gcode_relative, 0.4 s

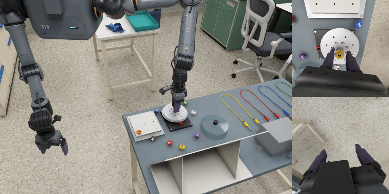R 463 -2 857, 0 0 -100, 0 -100 0, 94. L 170 563 896, 0 0 -100, -98 -21 0, 37. Base. Camera 1034 444 1717, -75 -4 -66, -6 100 1

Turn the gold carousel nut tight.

T2 G91 G1 X0.2 Y-1.8 Z-0.1 A0.0 B0.0 C34.6 S37.1
